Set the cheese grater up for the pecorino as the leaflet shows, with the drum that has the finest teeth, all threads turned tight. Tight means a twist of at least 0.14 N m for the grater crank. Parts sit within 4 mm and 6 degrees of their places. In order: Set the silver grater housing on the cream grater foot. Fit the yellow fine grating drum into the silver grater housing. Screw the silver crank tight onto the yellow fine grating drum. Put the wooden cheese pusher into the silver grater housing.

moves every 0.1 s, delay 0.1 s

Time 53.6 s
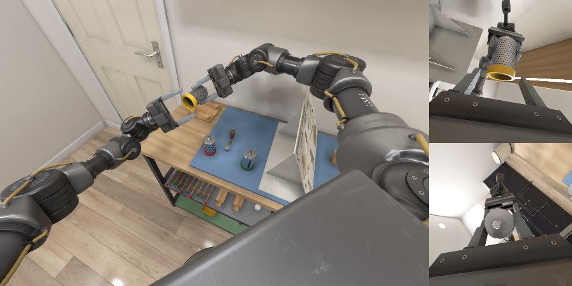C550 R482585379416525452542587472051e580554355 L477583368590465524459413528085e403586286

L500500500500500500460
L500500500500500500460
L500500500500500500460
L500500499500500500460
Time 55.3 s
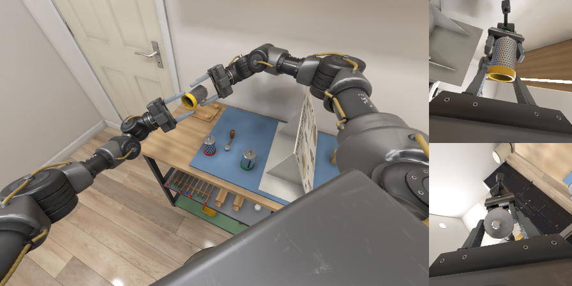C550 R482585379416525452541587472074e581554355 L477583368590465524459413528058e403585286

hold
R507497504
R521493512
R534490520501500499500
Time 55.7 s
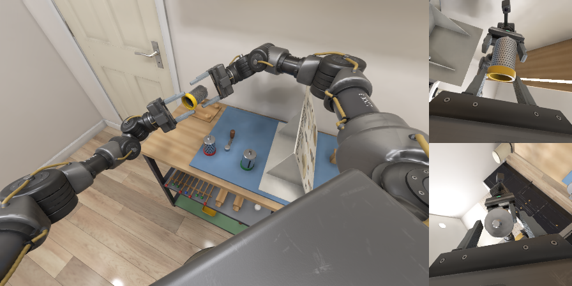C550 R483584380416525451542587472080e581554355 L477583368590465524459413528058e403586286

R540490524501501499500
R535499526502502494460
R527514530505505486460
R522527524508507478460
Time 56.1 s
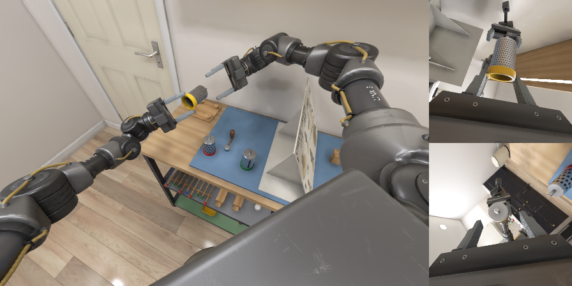C550 R497583390416530454545585473074e582547355 L477583368590465524459413528058e402586286

R524536508510509473471
R525540488511510470500
R523540472511510470500e532482486
R518539464511510470500
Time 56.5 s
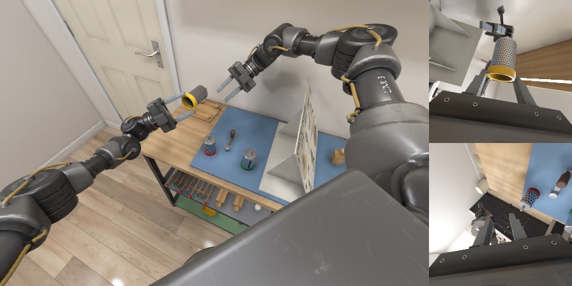C550 R507596391428563469570567476037e586537354 L477583368590465524459413528058e403586285

R514539463510510470500
R512540464510510470500
R511540466510509470500
R511539467510509472500
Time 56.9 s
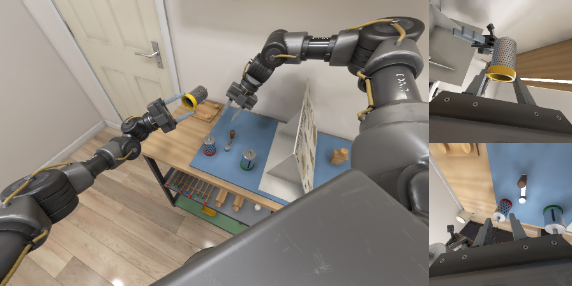C550 R512612377456589488588539472037e593533350 L477583368590465524459413528058e403586286

R510535470510508474500
R508528477508507479500
R505518485505504486500
R503509493503502493500
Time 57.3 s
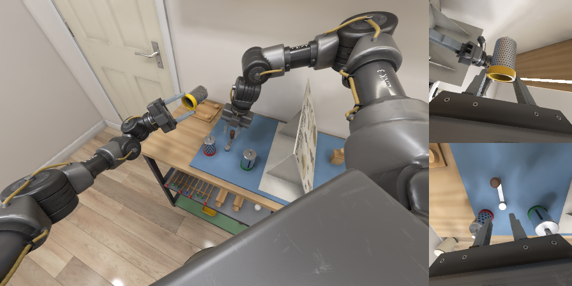C550 R516625367486599502593514466037e582532354 L477583368590465524459413528058e403586286

R501503497
hold
R500500499
hold
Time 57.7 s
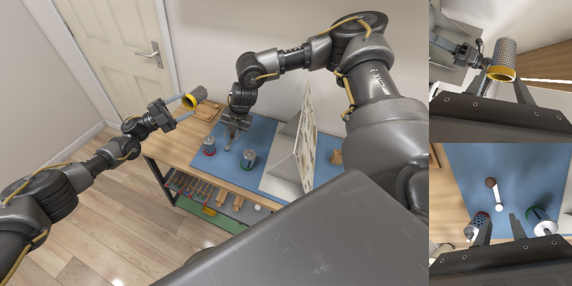C550 R516626366490599504593511465037e578533355 L477583368590465524459413528058e403586286

hold
R497518501499500499500e492506503
R495536502
R494547502500501499500
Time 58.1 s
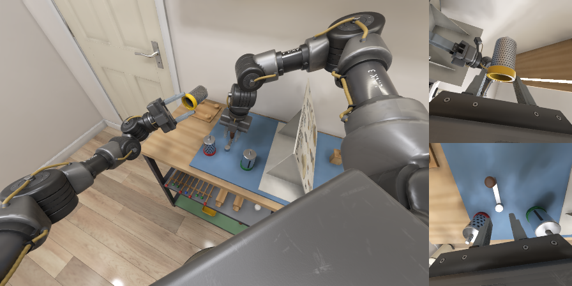C550 R515630366490599503593510465037e577533356 L477583368590465524459413528058e403585286

R494544502
R496535501
R498523500
R499513500
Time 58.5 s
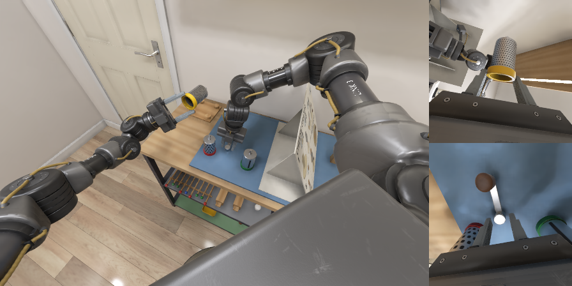C550 R514646366491600503593510464037e572543358 L477583368590465524459413528058e403585285

R499507500
hold
hold
R500500500
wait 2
R499500501
R499500502500500500463
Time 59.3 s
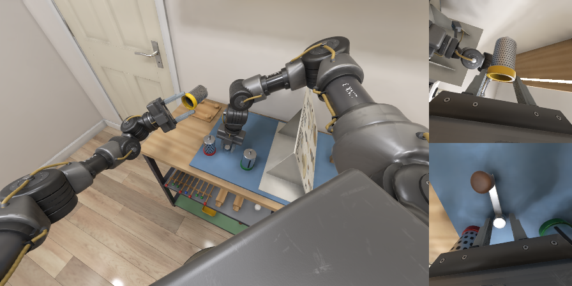C550 R513648367491600504593510464037e571546358 L477583368590465524459413528058e403585286

hold
hold
hold
hold
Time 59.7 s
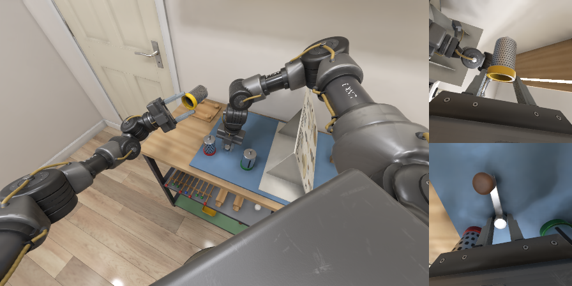C550 R513648367491600504593510464026e570546358 L477583368590465524459413528058e403585286

hold
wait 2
R500498500 L498497499499499499500
R499487500 L488486494493494498500e470482492
R499473500501499501500 L475473487486489497500
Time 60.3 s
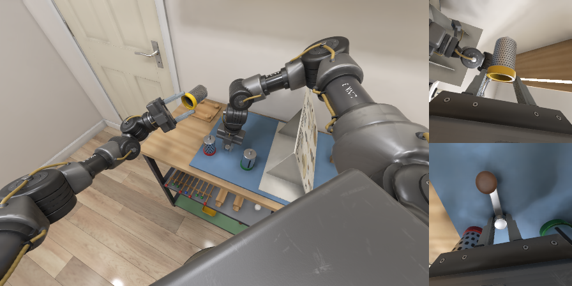C550 R513648367491600503593510464025e570546358 L477582368590465526458414529058e402585285

R497459500506493506500 L464463481480485496500
R495452499511485511500 L461462477478485496500
R491446499516480515500e545475486 L463461477478484496500
R489445498517478517500e547480483 L465461478478484496500
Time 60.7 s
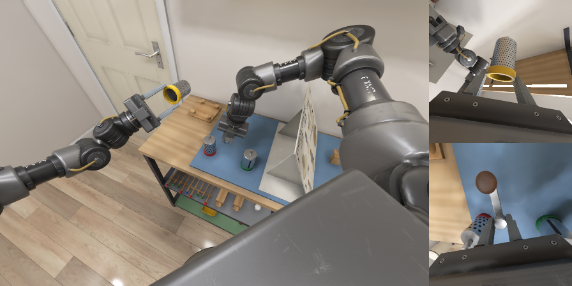C550 R512633367481597511595521478025e578539356 L464570362581471552447426541058e379572276

R484444496518477519500e545487481 L464462479478484496500
R480445493518476519500 L462462479479485496500e463458460
R476446489518476518500 L462463478479485496500
R473448486518476519500 L462463477478484496500
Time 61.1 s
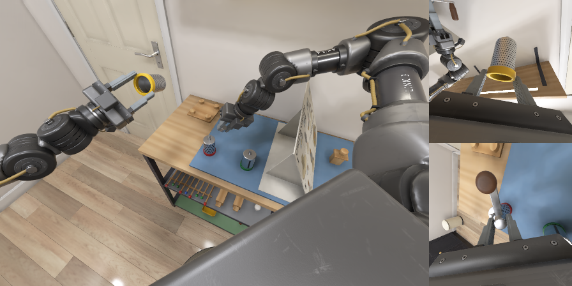C550 R505611365452585523588545515025e595533349 L449555353566486574434442548058e360555261

R469451483518476519500 L462463477478484497500
R466454480518476519500 L463463478478484497500
R462459477518477519500 L473474485484488498500
R459463475518477519500e501511501 L486487493
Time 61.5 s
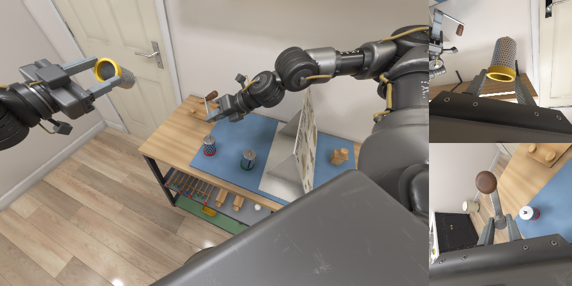C550 R493592359427564522564555553025e605535344 L434541345548508587422459547058e352533245

R470476482513484513500
R484489491506492507500 L500501502500500499500
R496499498501498502500
hold
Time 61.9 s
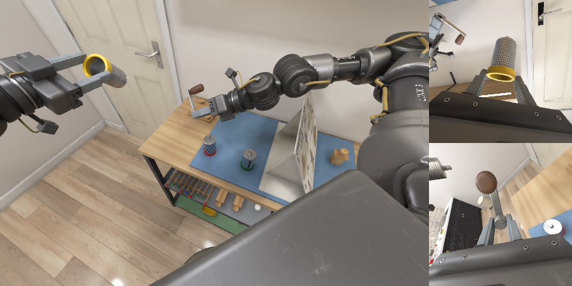C550 R483584352414549516545555571025e605538344 L433540344546511588420462546058e352527241

hold
hold
hold
R499501500 L499501501
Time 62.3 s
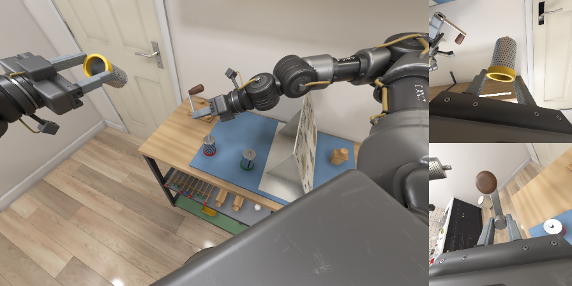C550 R483584353414549516544555571025e605539345 L433540344546510588420462546058e352527242

hold
hold
hold
R500500500 B499500502
B495500510
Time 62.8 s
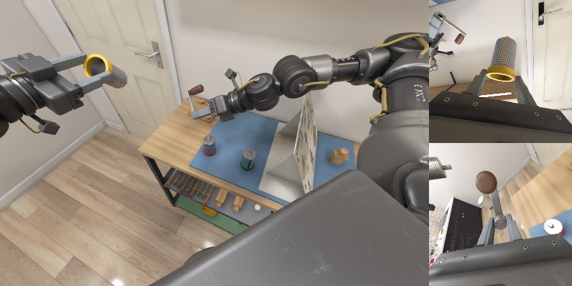C550 R483585353414549516544555571025e604539345 L433540344546510588420462546058e352527242

B488500522
L499498497 B481499536
R499498496 B475499549
B469498559
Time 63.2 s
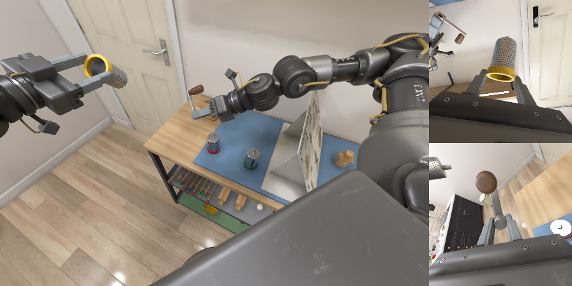C550 R483585352414549515544555571025e604539344 L433540344546511588420462546058e352527240

L499499497 B465498565
R500499499500499500500 B461497572
B459497576
B459497577
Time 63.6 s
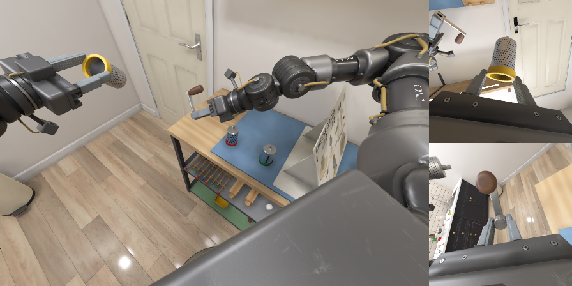C550 R483585352414550515544555571025e604539345 L432540344546511588420462546058e352527241

R500499499 L500499498500499500500 B460497575
B461497574
L501500501 B464498567
B468498560
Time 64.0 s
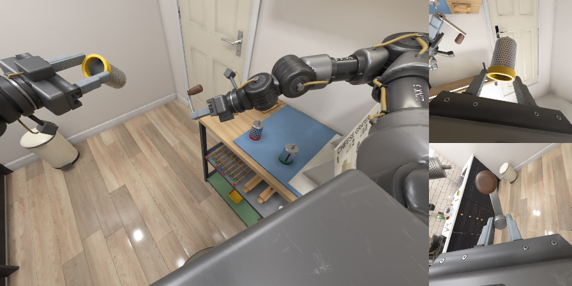C550 R482585352414550515544555571025e604539346 L432540343545510589419462545058e352527241

R502500501 B473498550
L501500502 B479499539
R501501502 B486499525
L502500503 B493499512
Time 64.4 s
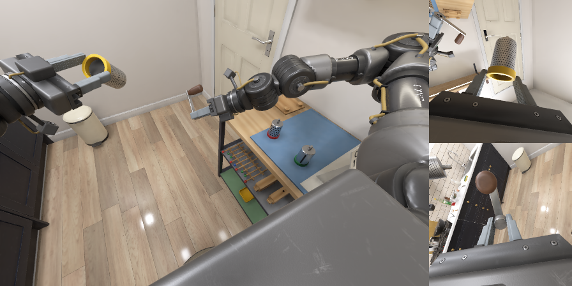C550 R482585353414550515544554571025e604539346 L432540344545510589419462545058e352527242

R502501503 L502501503500501500500 B495499504
B488499501
B477499501
R501497495501501500500 L501497495 B465500499
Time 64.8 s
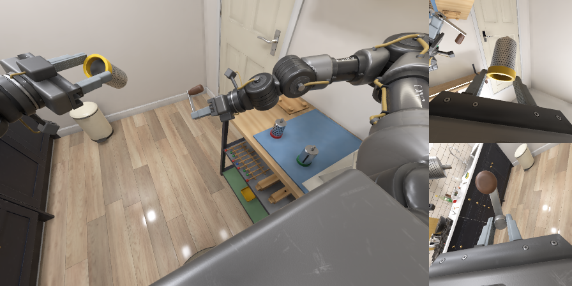C550 R483585352414550514544555571025e605539343 L432540344546511588420462546058e352527240

B455500496
B446500497
B440500499
L501499499 B436500498
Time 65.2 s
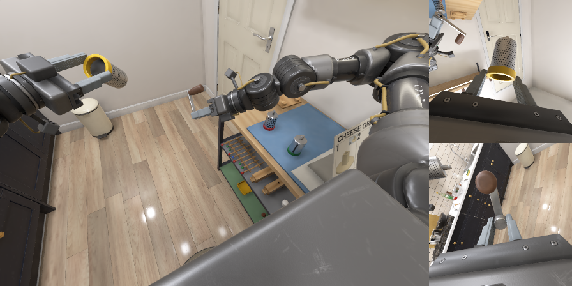C550 R483585353415550516545554571025e605539345 L432540344546511588420462546058e352527241

B433500498
B431500499
B432500499
B435500499
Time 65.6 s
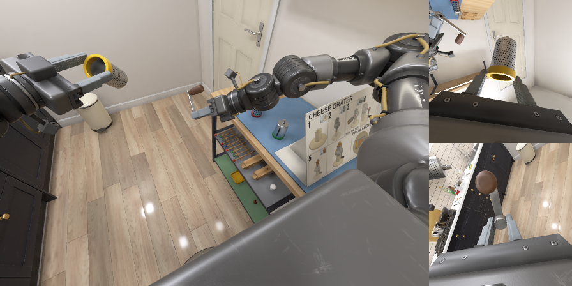C550 R483585353415550515545554571025e605539345 L433540344546511588420462546058e352527241

B440500499
B448500499
B456500499
B467500499
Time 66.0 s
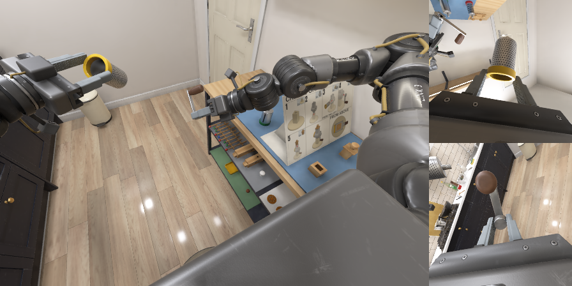C550 R483584353415550516544554571025e604539345 L432540344546510588420462546058e351527242

B477500499
B489500499
B497500498
B502500495
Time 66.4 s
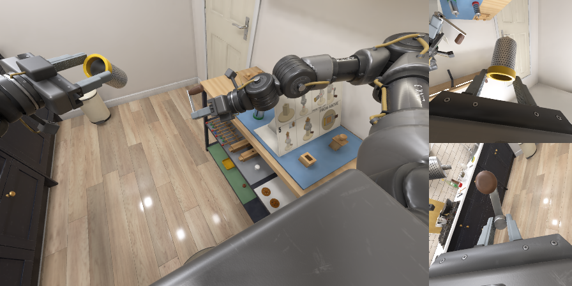C550 R483584353415549516545554571025e604539346 L432539344546510588420462546058e351527242

B503500489
B505500482
B506500474
R502500500 L502499500 B507500467
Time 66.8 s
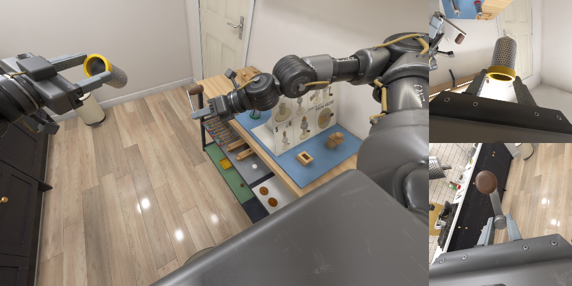C550 R483585353415550515545554571025e605539345 L432540344546511588420462546058e352527242

B508500461
B509500455
B510500449
L501499500 B511500443
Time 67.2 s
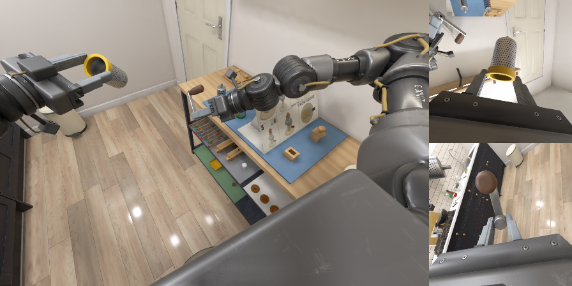C550 R483585353415550516545554571025e605539345 L433540344546511588420462546058e352527242

R501499499 B512500438
L502500501 B513499435
B515499429
B515499426
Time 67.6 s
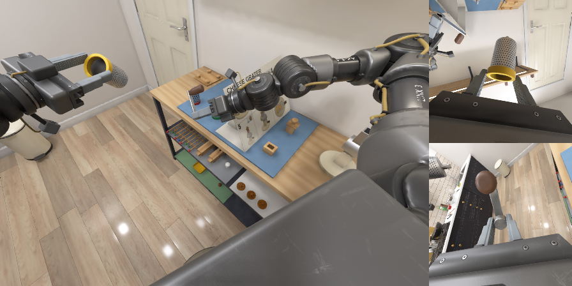C550 R483585353415550516545554571025e605539345 L433540344546511588420462546058e352527242

R501500500 B516499423
B516499419
B517499417
B517499415
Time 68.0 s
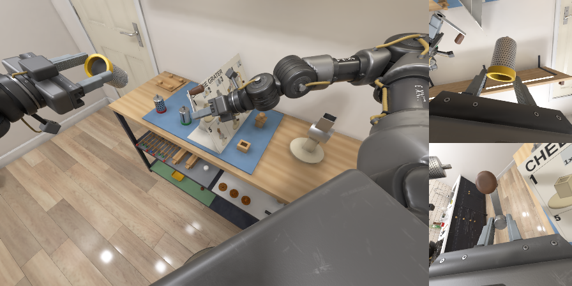C550 R483585353415550516545554571025e605539345 L433540344546511588420462546058e352527242

R501499500 B518499413
B517499412
B517498412
B518498412
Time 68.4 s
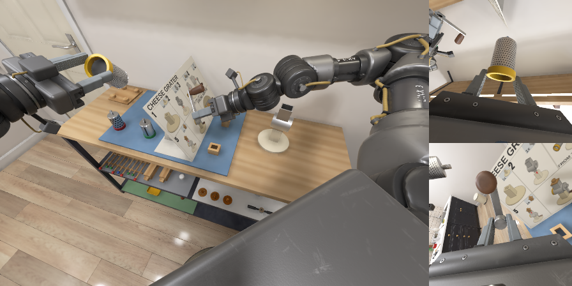C550 R484585353415550515545554571025e605539344 L433540344546511588420462546058e352527242

B518498413
B517498415
B517498416
B517498418
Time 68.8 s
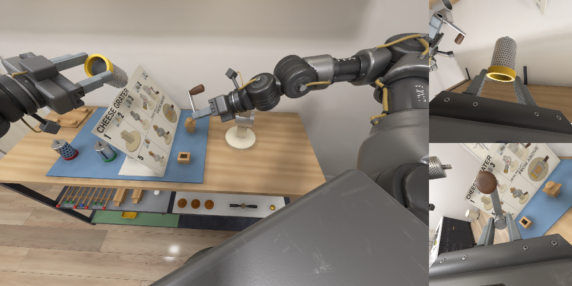C550 R484585353415550515545554571025e605539344 L433540344546511588420462546058e352527242

B516499421
B515499424
B514499428
B514499430
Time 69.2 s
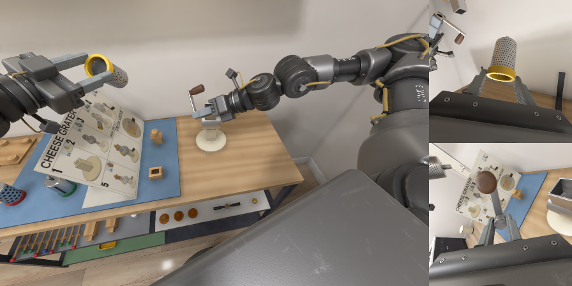C550 R484585353415550515545555571025e605539344 L433540344546511588420462546058e352527242

B513499435
B512499441
R499500499 B511499446
B510499450
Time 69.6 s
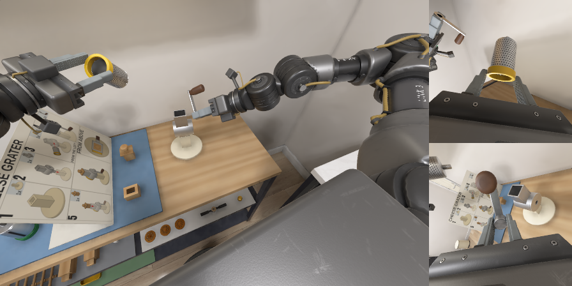C550 R484585353415550515545554571025e605539344 L433540344546511588420462546058e352527242

L499499498 B509499456
B507499464
B506499470
R499499499 B505499475
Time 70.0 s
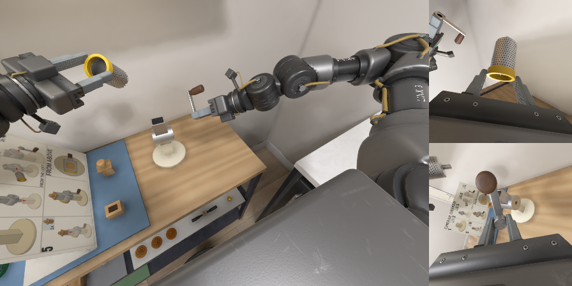C550 R483585352415550515544555571025e605539344 L433540344546511588420462546058e352527242

B504499481
B502499489
R499499500 L499500499
R499499499 L499499498
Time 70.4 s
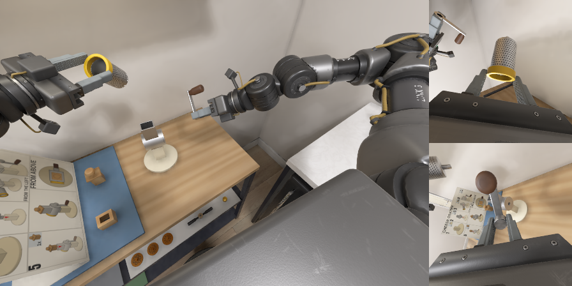C550 R483585352415550515545554571025e604539344 L433540344546511588420462546058e352527242

hold
hold
hold
R492513507506492507500 L494512500489501487500 B500500500
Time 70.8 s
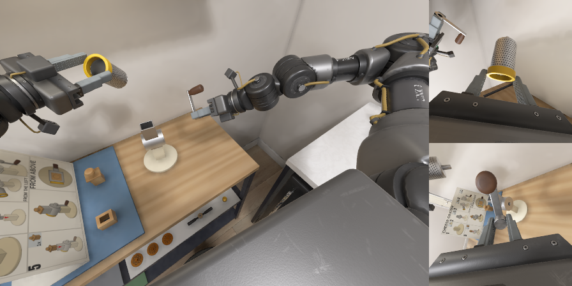C550 R483585353415550516545554571025e604539345 L433540344546510588420462546058e352527242

R484525513513483513500 L487525499478502475500
R480536518518479517500 L482534500471501468500
R480535519519478519500 L482534501470500468500e494510490
R481536518519479519500 L483533499469499469500
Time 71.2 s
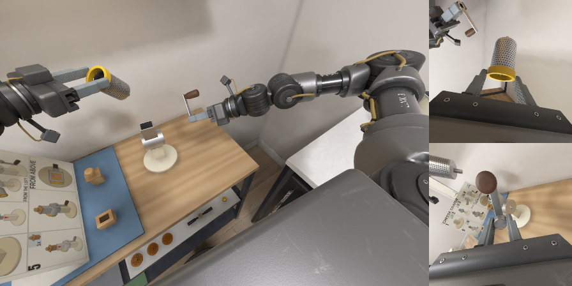C550 R478592356407537505524548584025e603549346 L429547344551518584415496553058e350531239

R482535517519479519500 L483532498468498470500
R482535516519479518500 L484533498466497471500
R482535516518479517500 L484533499466495472500
R484533514517480516500 L484534499465494473500
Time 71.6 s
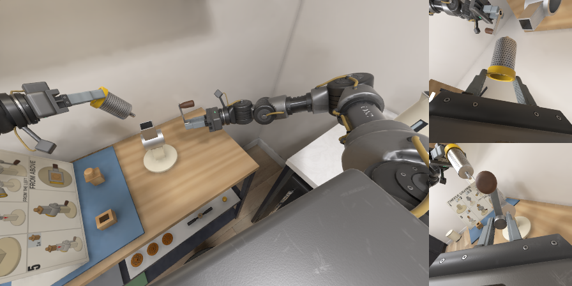C550 R471606363402514484488527596025e591565350 L422560343559530575424551540058e349535237

R487530512515482515500 L484534498464492474500e500507503
R491521508510487510500 L484533498464491475500e503505508
R495512504506493506500 L485533497463490477500
R498504502503497502500 L486533497463490478500
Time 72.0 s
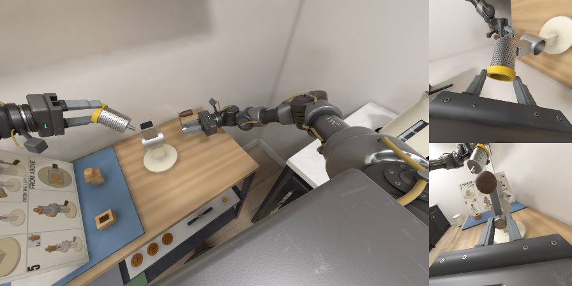C550 R465618368408501461461503592025e572580351 L416574343566541563447585500058e349538238

L486534497462489480500
R500499501500500500500 L486534498462487481500
L486535498461486483500
L487535498461485485500
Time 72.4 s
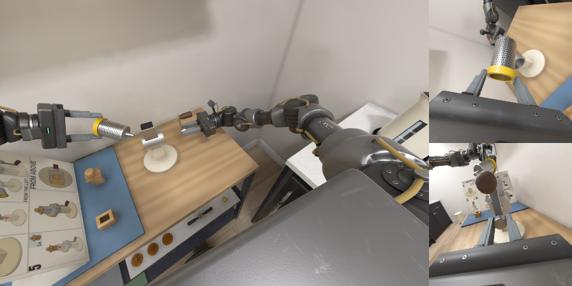C550 R465620369409500459459500591025e569582351 L410587342570551550475583450058e351543243

L488534498461485486500
L489535497461484487500
L490535497461483489500
R500500499 L490535497460482491500
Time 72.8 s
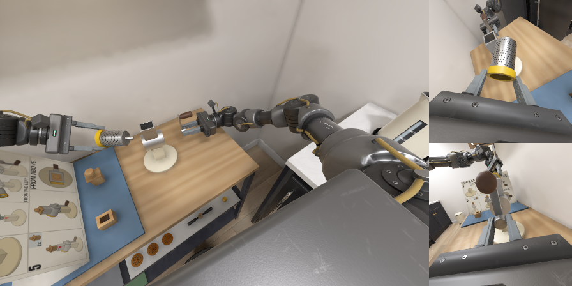C550 R465619369409500459459500591025e569582351 L405601341573559535503548412058e354547252

L492535497460481493500
L494533498463482495500
L497529498468484497500
L498521498477489498500
